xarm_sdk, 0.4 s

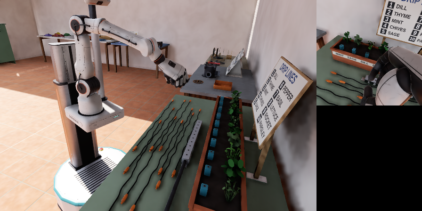R 521 323 1058, -16 40 -91, 94 35 -1, 5, tips 24 47 155, 26 86 156, 9 62 106, -14 57 94, -30 56 84. Base. Camera 1144 -547 1420, -60 68 -43, 74 67 3
arm.set_servo_cartesian([521.1, 323.3, 1057.6, -179.5, -25.1, 110.3])
arm.set_gripper_position(31)
arm.move_thumb(24.0, 47.5, 154.5)
arm.move_index(25.6, 85.6, 156.2)
arm.move_middle(8.7, 61.7, 105.7)
arm.move_ring(-14.0, 56.6, 94.1)
arm.move_little(-30.4, 55.5, 84.5)
base.move(0.0, 0.0, 0.0)

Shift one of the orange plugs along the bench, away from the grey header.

arm.set_servo_cartesian([521.6, 325.5, 1056.3, -179.3, -24.9, 110.2])
arm.set_gripper_position(27)
arm.move_thumb(24.5, 47.2, 154.3)
arm.move_index(25.3, 85.2, 156.3)
arm.move_middle(8.5, 61.7, 105.8)
arm.move_ring(-14.1, 57.2, 94.6)
arm.move_little(-29.9, 56.2, 84.5)
base.move(25.6, 96.3, -0.2)
